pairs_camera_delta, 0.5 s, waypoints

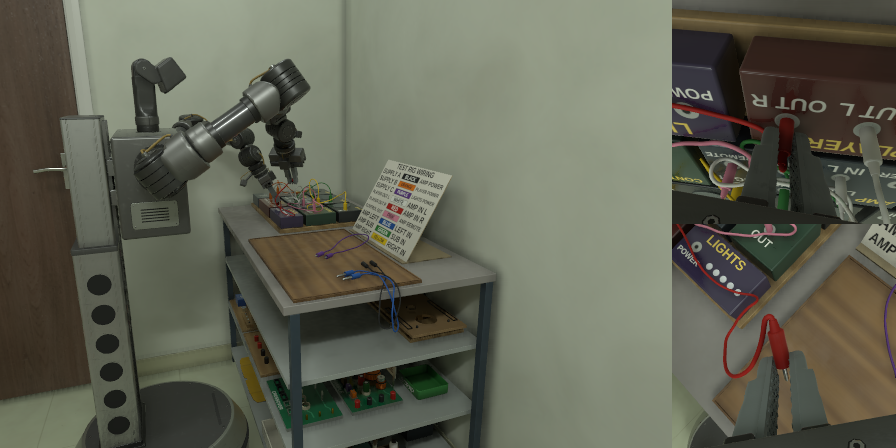R -148 -151 1657, 12 71 69, 97 6 -23, 11. L -246 -105 2025, 49 82 31, -19 -24 95, 11. Base. Camera 501, 0 -97 -26

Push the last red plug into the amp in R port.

R: position x=+0 y=+0 z=+0 grip=-10 | L: position x=-16 y=-24 z=-9 rotation rx=+0.5 ry=+0.1 rz=-0.5 grip=+15 | base forward=+0 left=+0 turn_left=+0.0
